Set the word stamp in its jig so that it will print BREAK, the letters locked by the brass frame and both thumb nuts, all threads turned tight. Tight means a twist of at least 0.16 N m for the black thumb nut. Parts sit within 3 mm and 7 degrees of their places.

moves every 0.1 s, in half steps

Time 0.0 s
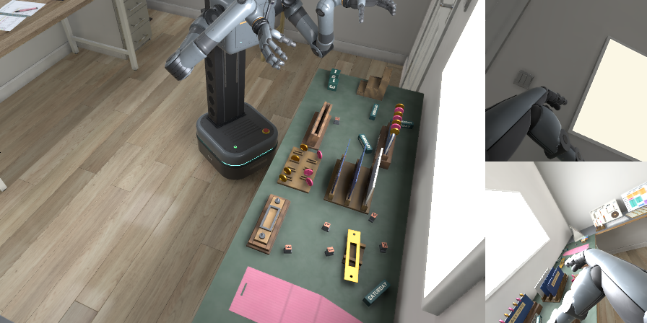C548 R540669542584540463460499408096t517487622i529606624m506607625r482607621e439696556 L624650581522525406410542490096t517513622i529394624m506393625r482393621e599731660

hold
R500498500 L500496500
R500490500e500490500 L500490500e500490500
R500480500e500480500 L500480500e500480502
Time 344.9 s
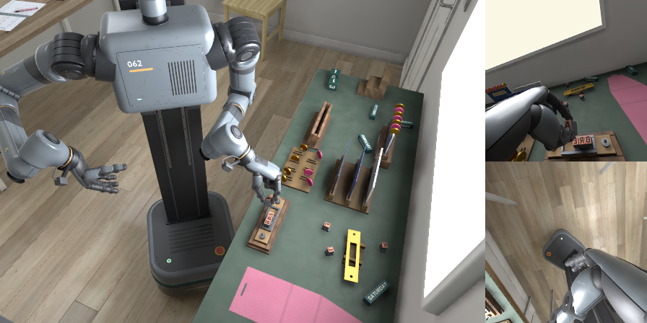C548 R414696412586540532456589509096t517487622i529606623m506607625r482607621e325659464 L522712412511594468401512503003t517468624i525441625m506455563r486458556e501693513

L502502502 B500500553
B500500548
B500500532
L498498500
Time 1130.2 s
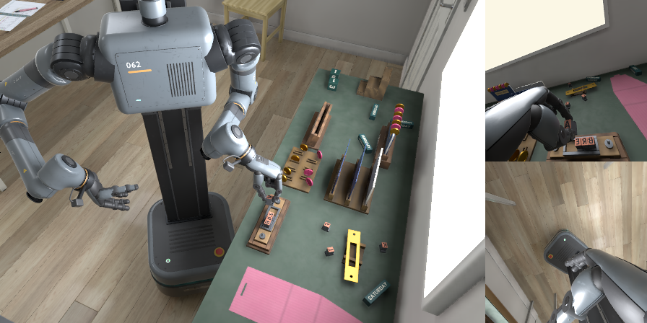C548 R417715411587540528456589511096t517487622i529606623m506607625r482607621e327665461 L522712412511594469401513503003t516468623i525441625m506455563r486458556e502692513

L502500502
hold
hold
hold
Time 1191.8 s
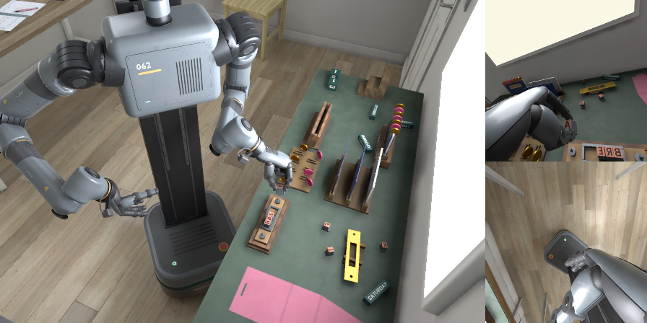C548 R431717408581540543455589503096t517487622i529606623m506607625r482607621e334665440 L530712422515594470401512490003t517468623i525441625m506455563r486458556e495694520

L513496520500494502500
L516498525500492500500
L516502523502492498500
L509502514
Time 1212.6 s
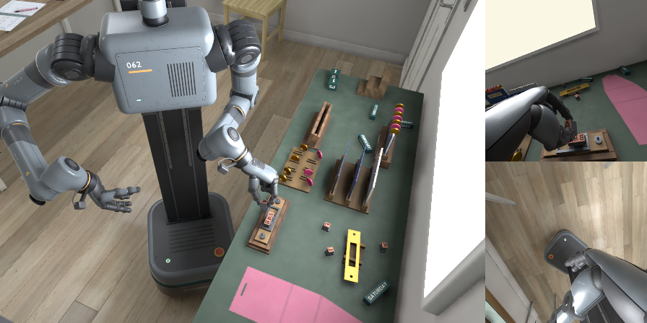C548 R418718411587540528456589511096t517487622i529606623m506607625r482607621e328666460 L518712408509594468401512508003t517468623i525441625m506455563r486458556e502694510

B500500520
B500500538
R502500500 L502502502 B500500551
B500500551
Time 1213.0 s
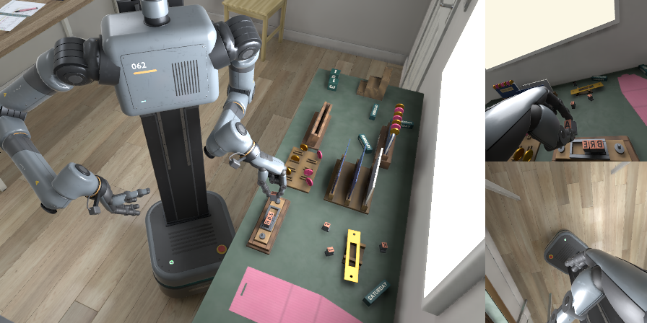C548 R427718408583540538455589506096t517487622i529606623m506607625r482607621e331666449 L527712417513594469401512496003t517468623i525441625m506455563r486458556e500694516

B500500540
L500498500 B500500521
hold
L498498498
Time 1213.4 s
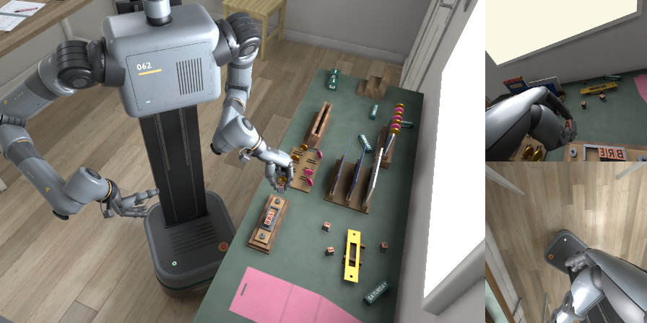C548 R431718408581540543455589503096t517487622i529606623m506607625r482607621e334666440 L531712423515594470401512490003t517468623i525441625m506455563r486458556e497694521

L498500498
hold
hold
hold
L500500502
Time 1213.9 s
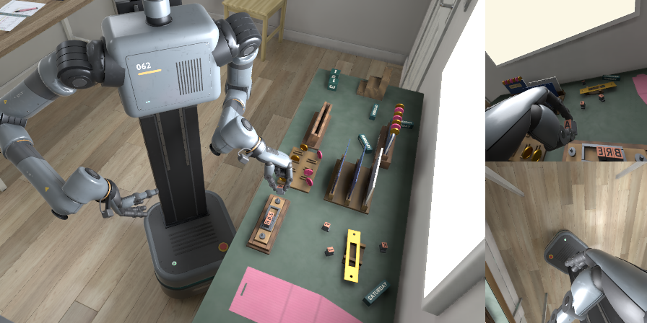C548 R431718408581540543455589503096t517487622i529606623m506607625r482607621e334666441 L530712422514594470401512491003t517468623i525441625m506455563r486458556e497694520

L507498511500496500500
L513496520500494500500
L516498523500494500500
L516502523500492500500
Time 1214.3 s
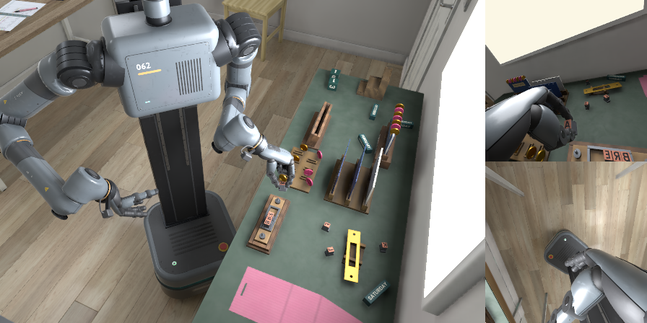C548 R431718408581540543455589503096t517487622i529606623m506607625r482607621e334666441 L532711425515594471402512487003t517468623i525441625m506455563r486458556e496692523

L509502514
hold
hold
hold
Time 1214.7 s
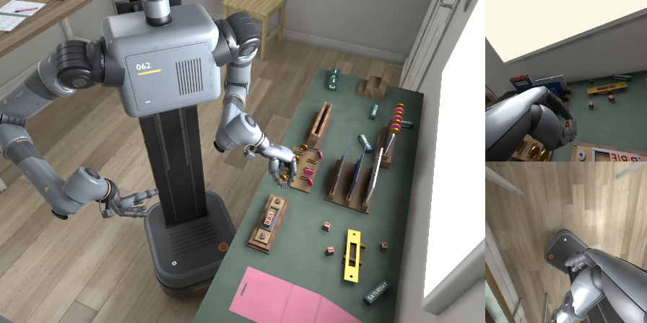C548 R431718408581540543455589503096t517487622i529606623m506607625r482607621e334666441 L534712427516594471402512485003t517468623i525441625m506455563r486458556e496692524

B500500495
B500500480
B500500462
R498500500 L498500498 B500500449
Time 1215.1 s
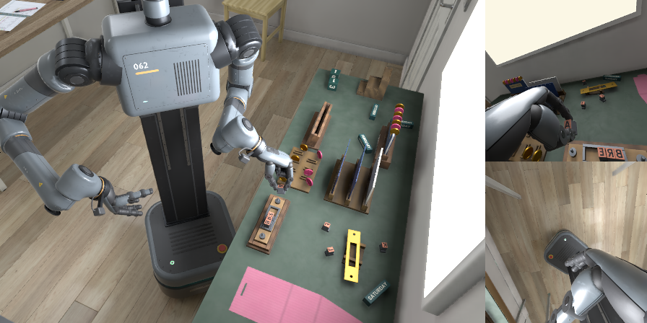C548 R425718409584540537455589507096t517487622i529606623m506607625r482607621e332666446 L529712420514594470401512492003t517468623i525441625m506455563r486458556e498692521

B500500449
R498500500 B500500459
B500500479
L502500502
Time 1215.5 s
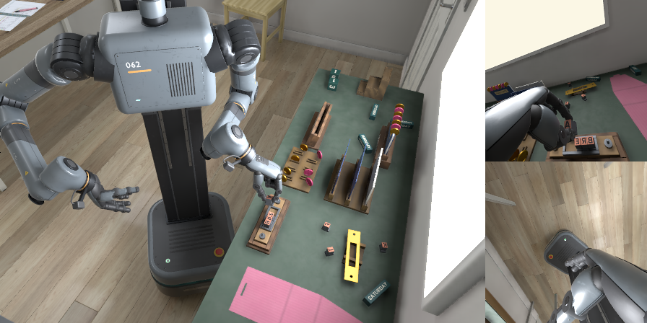C548 R417718411588540527456589511096t517487622i529606623m506607625r482607621e328665461 L521712411511594469401512503003t517468623i525441625m506455563r486458556e502692513

R504500499
hold
L500500500
hold
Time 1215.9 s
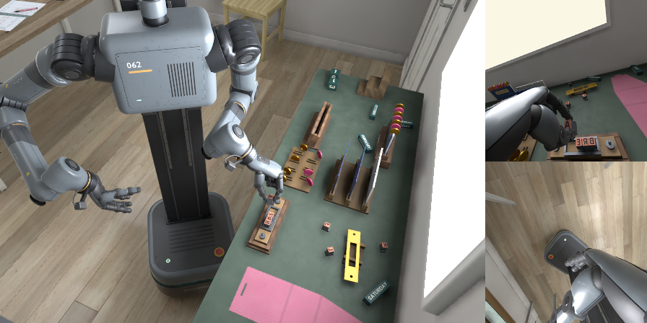C548 R418718410587540528456589511096t517487622i529606623m506607625r482607621e328666460 L522712412511594469401512502003t517468623i525441625m506455563r486458556e502692514

hold
L492498492500504500500
L484496483502506500500
L481500478500506500500
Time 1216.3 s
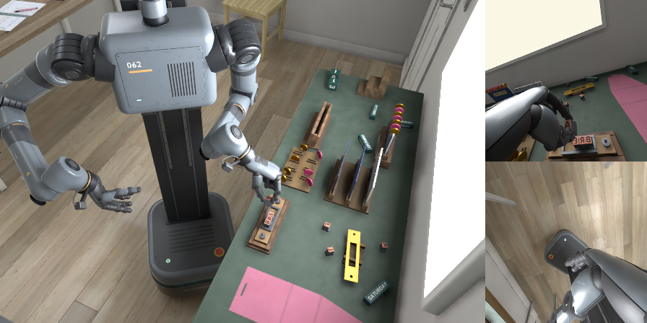C548 R418718410587540528456589511096t517487622i529606623m506607625r482607621e328666460 L520711410510594469401512505003t517468623i525441625m506455563r486458556e502693512

L481502480498508500500
L489502488
hold
hold
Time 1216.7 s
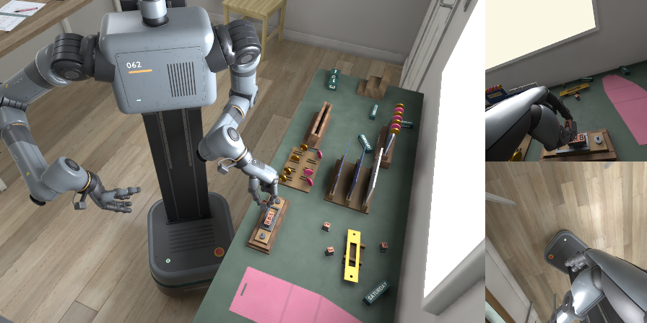C548 R418718410587540528456589511096t517487622i529606623m506607625r482607621e328666460 L518712407509594468401512508003t517468623i525441625m506455563r486458556e502694510

hold
B500500501
B500500511
B500500529
R502500500 L502500502 B500500547
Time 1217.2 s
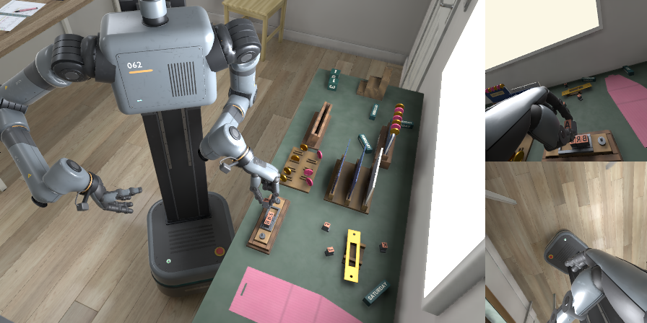C548 R420718410586540531456589510096t517487622i529606623m506607625r482607621e329666456 L520712410510594468401512504003t517468623i525441625m506455563r486458556e501694512

B500500554
B500500547
B500500532
hold
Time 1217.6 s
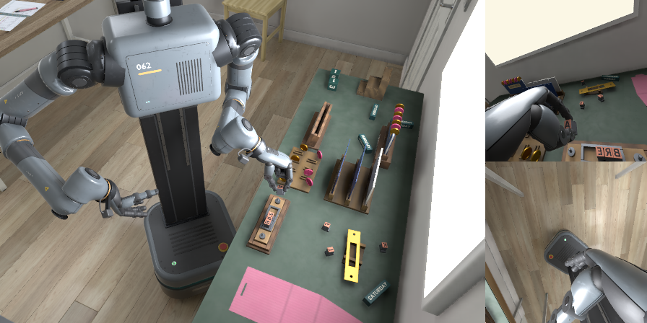C548 R432718407581540543454589503096t517487622i529606623m506607625r482607621e334666440 L531712422514594470401512490003t517468623i525441625m506455563r486458556e496694521

L496498499
R498500500 L498500498
hold
hold
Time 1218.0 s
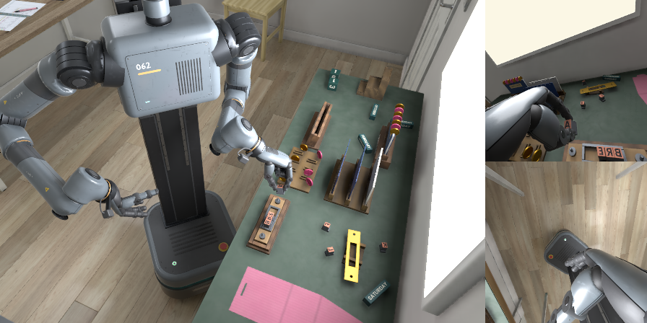C548 R431718408581540543455589503096t517487622i529606623m506607625r482607621e334666440 L530712422515594470401512490003t517468623i525441625m506455563r486458556e496694520

hold
hold
L500500502
L506498509500496500500
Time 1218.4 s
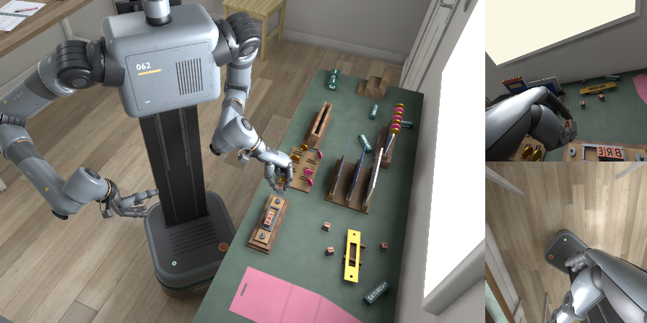C548 R431718408581540543455589503096t517487622i529606623m506607625r482607621e334666441 L530712422515594470401512490003t517468623i525441625m506455563r486458556e496694521

L513496520502494500500
L516498525502492500500
L516502523500492500500
L509502512
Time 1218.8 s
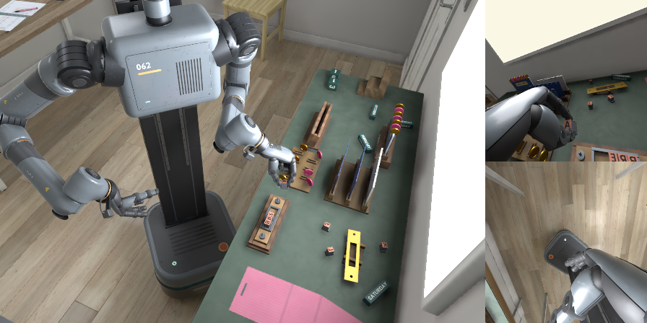C548 R431718408581540543455589503096t517487622i529606623m506607625r482607621e334666440 L534712427516594471402512485003t517468623i525441625m506455563r486458556e495692523

hold
L500500502
hold
L500500500 B500500498
B500500488
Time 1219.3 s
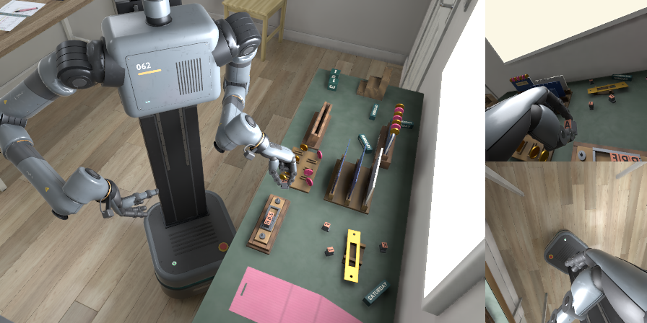C548 R431718408581540543455589503096t517487622i529606623m506607625r482607621e334666441 L534712427516594471402512485003t517468623i525441625m506455563r486458556e495692524

B500500471
R498500500 L498500498 B500500454
B500500447
B500500453
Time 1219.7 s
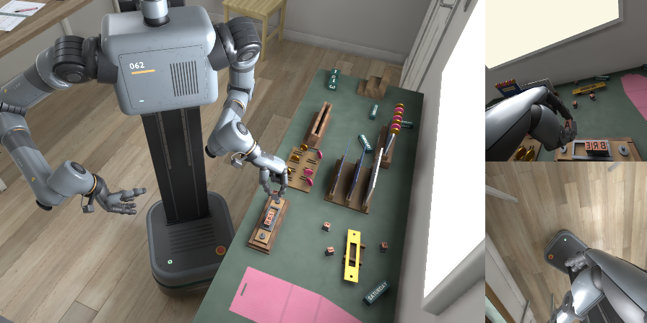C548 R420718410586540531456589510096t517487622i529606623m506607625r482607621e329666454 L525712415512594469401512498003t517468623i525441625m506455563r486458556e499692517

B500500469
B500500488
R504500499 L504500501
hold
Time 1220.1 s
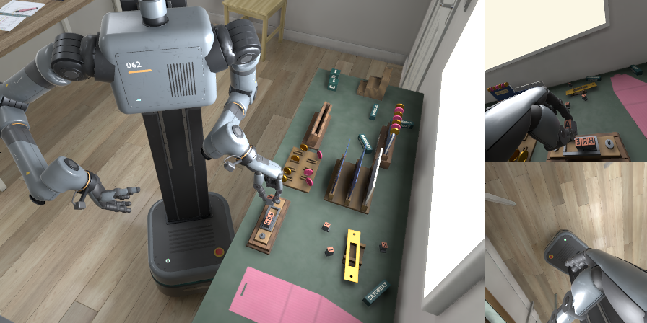C548 R418718411587540528456589511096t517487622i529606623m506607625r482607621e328666460 L522712412511594469401512502003t517468623i525441625m506455563r486458556e501692514

hold
hold
hold
hold
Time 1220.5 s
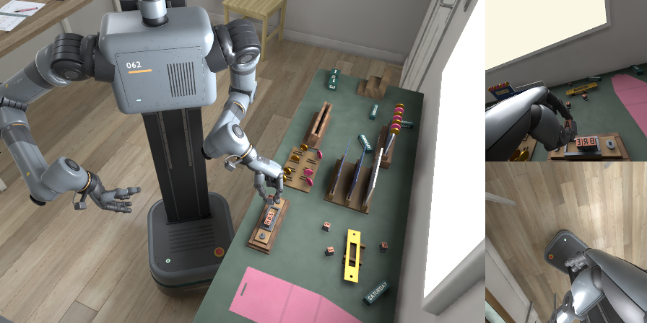C548 R418718410587540528456589511096t517487622i529606623m506607625r482607621e328666460 L522712412511594469401512502003t517468623i525441625m506455563r486458556e501692514

L492498492500504500500
L484496483500506500500
L481500480500508500500
L481502480500508500500
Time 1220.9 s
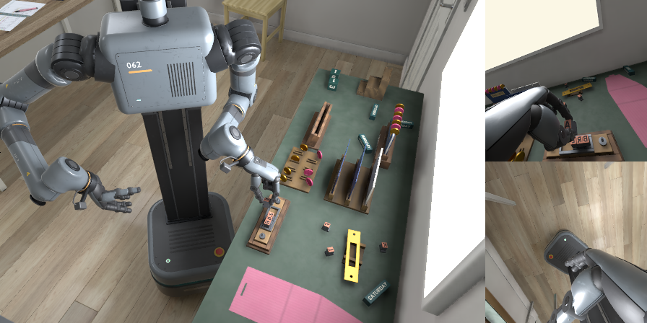C548 R418718410587540528456589511096t517487622i529606623m506607625r482607621e328666460 L519712409510594468401512507003t517468623i525441625m506455563r486458556e501693512

L489502486
hold
hold
hold
B500500505
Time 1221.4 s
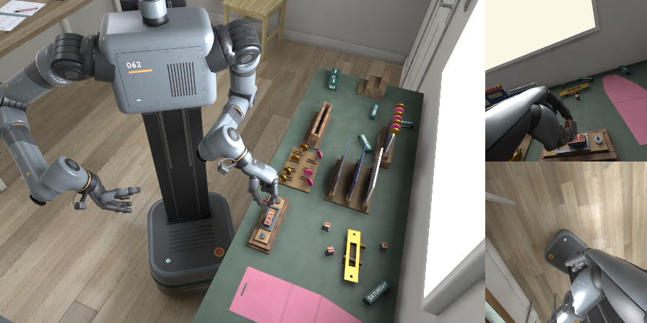C548 R418718410587540528456589511096t517487622i529606623m506607625r482607621e328666460 L518712407509594468401512508003t517468623i525441625m506455563r486458556e501694510

B500500520
L500500502 B500500538
L502500502 B500500551
R504500499 B500500551
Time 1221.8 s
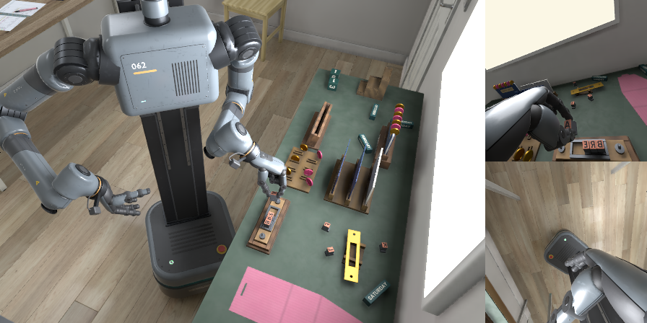C548 R427718408584540538455589506096t517487622i529606623m506607625r482607621e331666449 L527712417513594470401512496003t517468623i525441625m506455563r486458556e498694516

B500500541
B500500522
R496500501
L498500498
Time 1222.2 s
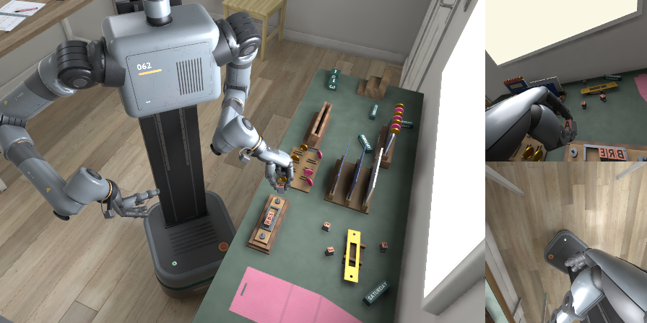C548 R431718408581540543455589503096t517487622i529606623m506607625r482607621e334666440 L531712423515594470401512490003t517468623i525441625m506455563r486458556e495694521

hold
L500500500
hold
hold
L500500502
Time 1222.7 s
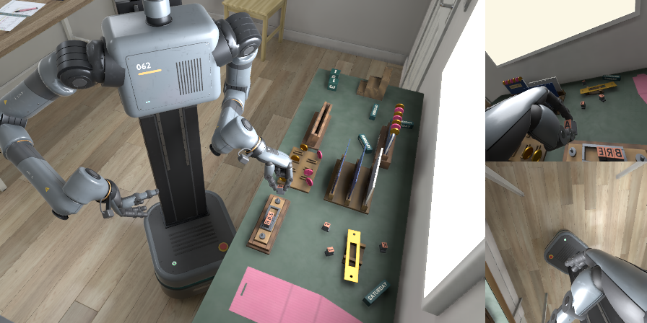C548 R431718408581540543455589503096t517487622i529606623m506607625r482607621e334666441 L530712422515594470401512490003t517468623i525441625m506455563r486458556e495694520

L507498511500496500500
L513496520500494500500
L516500523500494500500
L516502523500494500500
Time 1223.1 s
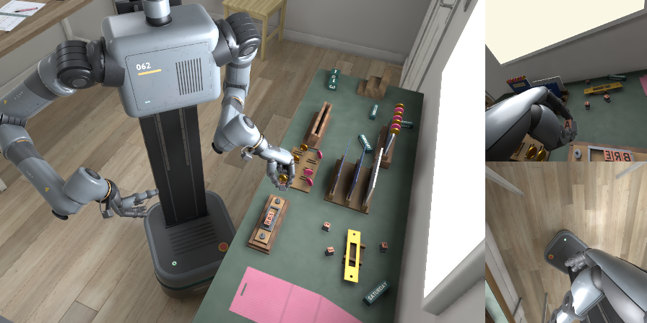C548 R431718408581540543455589503096t517487622i529606623m506607625r482607621e334666441 L532712425516594471402512487003t517468623i525441625m506455563r486458556e495693523

L509502514500494498500
hold
hold
hold
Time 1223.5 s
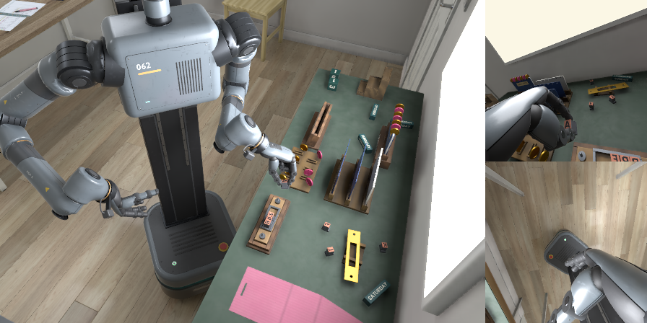C548 R431718408581540543455589503096t517487622i529606623m506607625r482607621e334666440 L534712427517594471402513484003t517468623i525441625m506455563r486458556e494692524

B500500495
B500500480
B500500462
R498500500 L498498498 B500500449
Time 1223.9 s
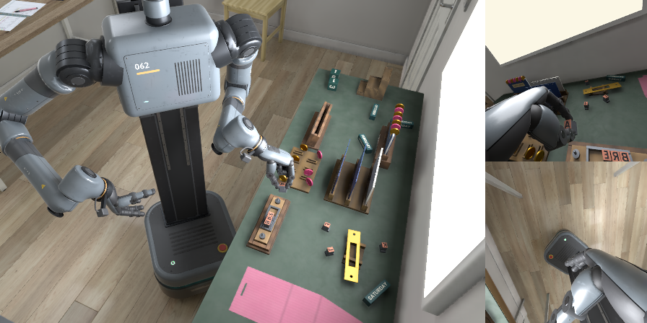C548 R427718408583540538455589506096t517487622i529606623m506607625r482607621e332666446 L531712422515594470401513490003t517468623i525441625m506455563r486458556e496692521

B500500449
R498500500 L498500500 B500500460
B500500479
hold
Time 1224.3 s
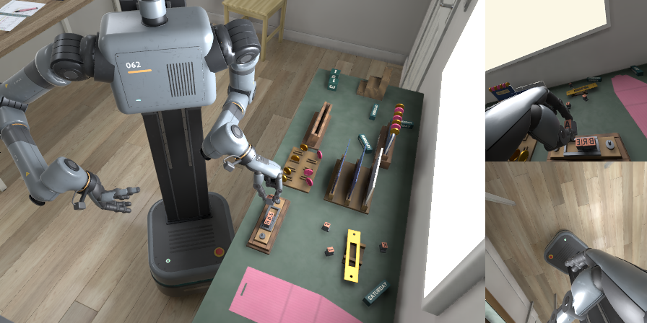C548 R417718411588540528456589511096t517487622i529606623m506607625r482607621e328666460 L522712412512594468401513502003t517468623i525441625m506455563r486458556e500692514

R504500499 L504500501
hold
hold
hold
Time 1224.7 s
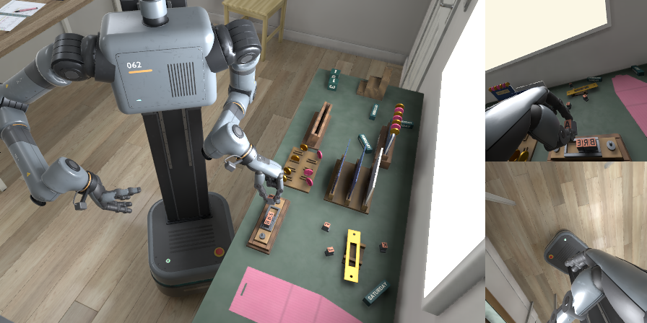C548 R418718410587540528456589511096t517487622i529606623m506607625r482607621e328666460 L522712412512594469401513502003t517468623i525441625m506455563r486458556e500692514

hold
hold
L492498492500504502500
L483496481500506502500
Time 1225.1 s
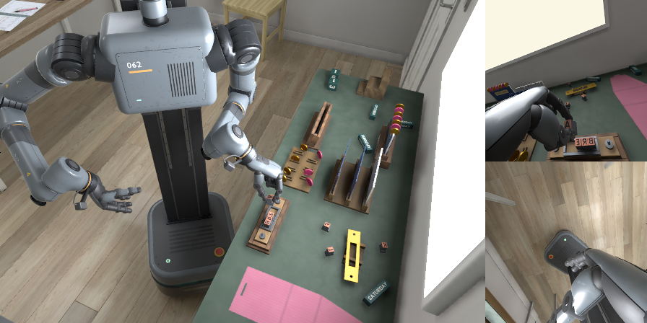C548 R418718410587540528456589511096t517487622i529606623m506607625r482607621e328666459 L521711411511594468401512503003t517468623i525441625m506455563r486458556e500692514

L481500478500508500500
L481504480500508500500e517506484
L487502489e520504489
L497500497
